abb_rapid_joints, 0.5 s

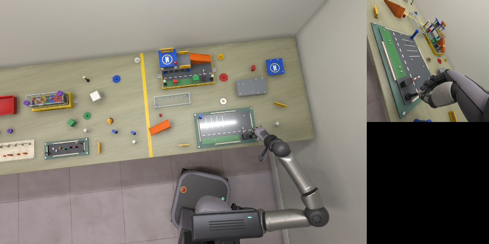R joints 150 57 42 113 -62 -48 0, 472 -134 88, 0 0 -100, 75 66 0, 2, tips 13 33 103, 20 47 105, 5 49 105, -9 35 50. Torso joints 550. Base. Camera 265 185 1319, 16 4 -99, 22 -98 0
MoveAbsJ [149.7,56.9,41.6,113.2,-61.9,-47.8,0.5], vmax, fine, tool0;
g_MoveTo 1.8;
Set_thumb [12.9,33.4,103.2];
Set_index [19.6,46.9,105.0];
Set_middle [5.1,48.6,105.0];
Set_ring [-8.5,34.8,50.2];
Set_torso [550.0];
Set_base [0.0,0.0,0.0];

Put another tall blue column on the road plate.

MoveAbsJ [149.3,59.9,42.5,104.7,-57.3,-54.3,-10.3], vmax, fine, tool0;
g_MoveTo 20.6;
Set_thumb [12.8,23.5,104.2];
Set_index [19.6,57.1,105.0];
Set_middle [5.1,55.7,105.0];
Set_ring [-8.5,33.8,54.2];
Set_base [-0.1,-0.1,0.0];
